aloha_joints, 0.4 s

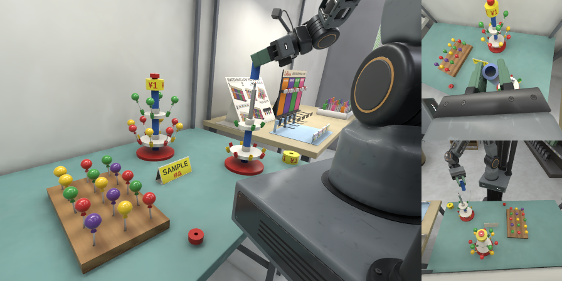R joints 32 7 122 -105 -64 -123, 480 -73 381, 62 63 -46, 71 -70 0, 25. Torso joints 536. Base. Camera -72 400 365, 81 -49 -34, -49 -87 7
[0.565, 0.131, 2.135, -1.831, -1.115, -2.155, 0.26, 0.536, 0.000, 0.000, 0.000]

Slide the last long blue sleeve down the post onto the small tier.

[0.592, 0.277, 1.988, -1.844, -1.134, -2.161, 0.00, 0.536, 0.000, 0.000, 0.000]
